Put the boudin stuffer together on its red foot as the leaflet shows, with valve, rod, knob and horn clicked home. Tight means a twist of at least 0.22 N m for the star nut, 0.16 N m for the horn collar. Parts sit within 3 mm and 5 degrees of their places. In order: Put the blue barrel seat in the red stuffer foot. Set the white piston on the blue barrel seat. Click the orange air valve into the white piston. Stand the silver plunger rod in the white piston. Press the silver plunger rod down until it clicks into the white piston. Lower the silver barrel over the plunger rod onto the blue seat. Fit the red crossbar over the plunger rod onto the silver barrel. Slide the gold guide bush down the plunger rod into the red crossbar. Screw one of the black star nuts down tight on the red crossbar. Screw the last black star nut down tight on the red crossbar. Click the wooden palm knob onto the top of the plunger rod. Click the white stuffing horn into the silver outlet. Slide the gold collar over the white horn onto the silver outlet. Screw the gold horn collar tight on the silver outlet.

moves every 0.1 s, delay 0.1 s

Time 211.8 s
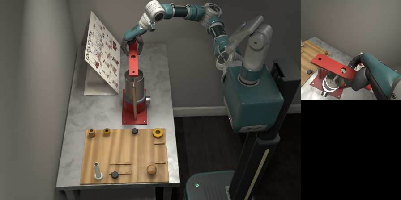C548 R479769565501599484400501499034t515522624i524571626m507571625r490542556l478542551e571751608

hold
hold
R501501500494500500500
R501504501488501499500
R501510502
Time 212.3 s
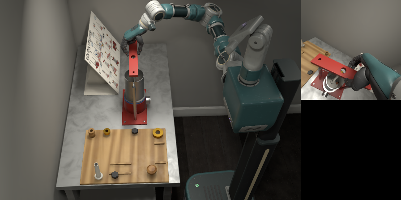C548 R479770564501598478400501499034t515522624i524571626m507571625r490542556l478542551e575747609

R501517500496501500500
R500522498499500500500
R500523497
R501520497
R501514498
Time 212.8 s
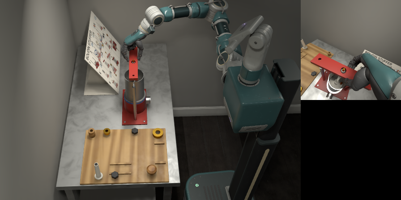C548 R479780564502596473400502499034t515522624i524571626m507571625r490542556l478542551e578743609

R501507499
hold
hold
hold
hold
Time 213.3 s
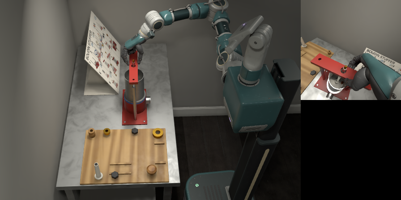C548 R478784564502596473400502499034t515522624i524571626m507571625r490542556l478542551e579742609

R501500498
R501503498
R501504498
R501504499
R501504499
R501505499t505535487i498481494r500501500
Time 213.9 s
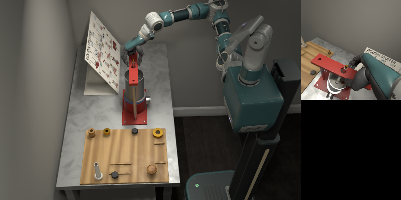C548 R478786564502596473400502499034t515522624i524571626m507571625r490542556l478542551e579742609

R501507499
R501510499
R501511499
R501510499
hold
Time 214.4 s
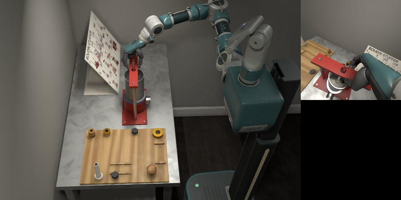C548 R478791564502596473400502499034t515522624i524571626m507571625r490543556l478542551e579742608

hold
hold
R501499498t502518496i499490498m499492498
Rt499500500i500499500m500499500
R501498499t500499500i500501500m500501500
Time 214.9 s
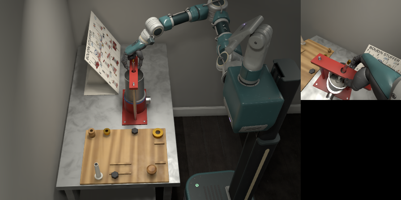C548 R478792564502596473400502500036t515521624i524571626m506571625r490543556l478542551e579742609

Rt500499500i500502500m500502500
R501499499t500499500i500502500m500502500
R501498499t500499500i500503500m500503500
R501493499t500492499i500507499m500508500r500498503l501499503
R501487499i500508499m500508500r500499503
R501485498t500495500m500505500r500498507l501498506
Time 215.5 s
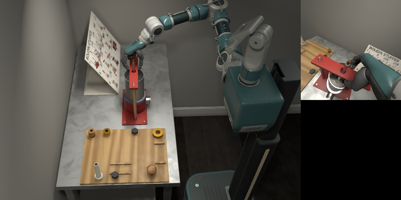C548 R478790564502596473400502500049t515514624i524578625m507579625r490542558l478541552e579742609

R501487498i500502500r500499505
R501492499r500500503l500500503
R501497499t500501500r500500502l500500502
Rr500500502
hold
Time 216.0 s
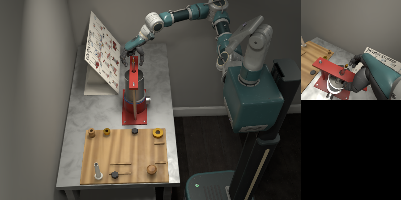C548 R478786564502596473400502500054t515512624i524581625m507581625r490541565l478539559e579742609

Rl501500501
Rt500498501i499504501m499495499
Rt500490501i496512501m498482489
Rt500482500i494519500m499469472r500499501
Rt500480498i493518498m500471459
Rt500486498i495511497m502483467
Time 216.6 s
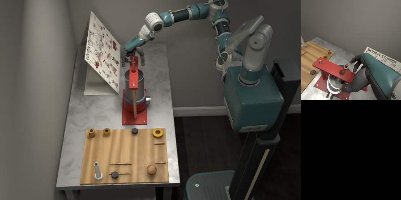C548 R478786564502596473400502499066t515495625i518602625m505549596r490540566l479539559e579742609

Rm501494483
Rm500498493
Rm500500495
R501497498t500502501i499497501m500500496
R500487496t500508501i499492500
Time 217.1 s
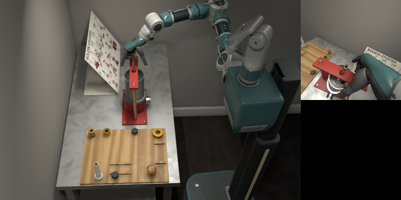C548 R478786564502596473400502500069t515488623i515602625m506544575r490540566l479539559e579742609

R498476492t500511501i500488500
R493468481t500513501i500490500
R488467469500501500500i500489500e455549496
R482480459500505500500i500488500
R479495453499510501500t500503498
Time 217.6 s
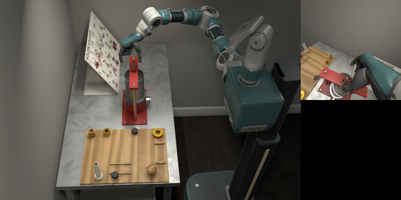C548 R473773553501596472400501503044t515504625i515583626m506543574r490540566l479539559e561760606

R478510453498515502500t500508499
R479517458498518502500t500510500
R481522463497519502500t500505500i500493499
R481524467497519502500t502522497i503476495m500500497r500500498l500500498
R483526471497519502500t500502500i500502500m500501500r500501500l500500501
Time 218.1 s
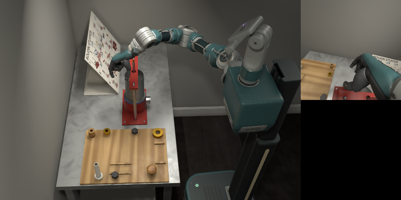C548 R461782532489595470406499533024t515517624i516569624m506543573r490540566l479539559e539775593

R484526473498519503500t500498500m500500501r500500501l500500501
R485527476498519503500r500500501
R485528477498519502500
R486530479497519502500
R487531481497519502500
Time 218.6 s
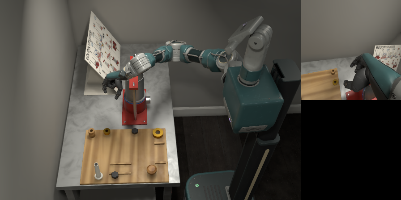C548 R452797520474592472423498564030t515516624i515579625m506543574r490540566l479539560e528786579

R489534484498519502500
R490537485498519502500e492520475
R492542487498519503500e496521476
R493545490498519503500e499523476
R495549492497518502500e502524477
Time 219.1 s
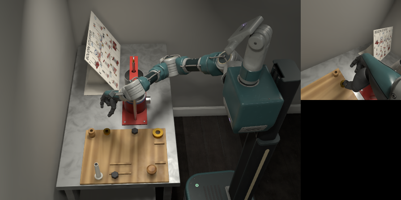C548 R446817513462590479449499586031t515515624i515579625m506543574r490540566l479539560e524798565

R497550494498515502500e505522480
R499545496499511501500e507519485
R501537498499506501500e507514491
R501527500
R501519500500501500500
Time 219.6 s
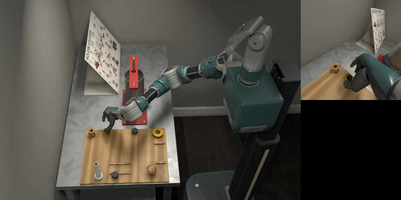C548 R444839512457589484465500594031t515515624i515579625m506543574r490540566l479539560e528807558

R501509499
R501503498
hold
hold
R501499500
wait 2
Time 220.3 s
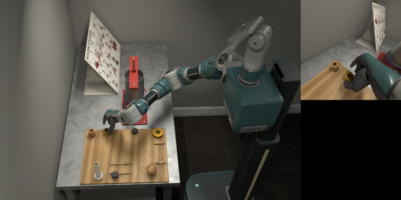C548 R444842512457589484465500594031t515515624i515579625m506543574r490540566l479539560e528808558

hold
R502507501500500501500
R502516502t500504500i500497500
R502519502499500501500t500506500i500495500
R501514500
R501508499t500504500i500495500
